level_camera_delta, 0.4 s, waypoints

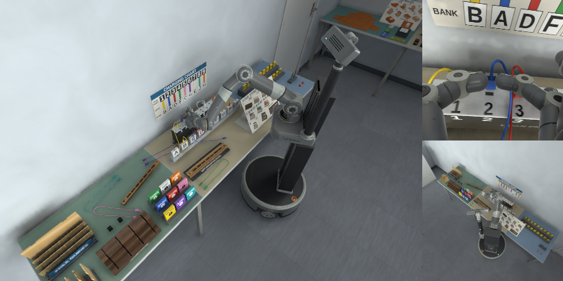R -217 1266 1283, -66 42 62, 66 -6 75, 8, tips 0 -18 159, 30 93 177, 0 13 161, -30 93 177. Base. Camera 1442, 0 76 65, 100 0 0

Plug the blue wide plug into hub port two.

R500498501500500500492t500507495i500501499m500489494r500501499 B500500500
